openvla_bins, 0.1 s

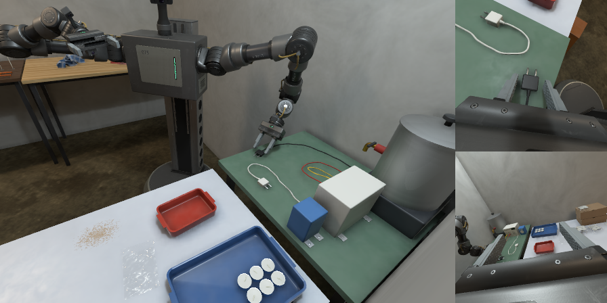R -420 -338 735, 70 50 -51, -71 46 -53, 110. L 152 -12 1021, -50 87 -2, -74 -42 52, 52. Base. Camera 604, 5 -81 -58

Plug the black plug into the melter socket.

128 128 128 128 128 128 255 127 130 130 128 128 128 120 128 128 128
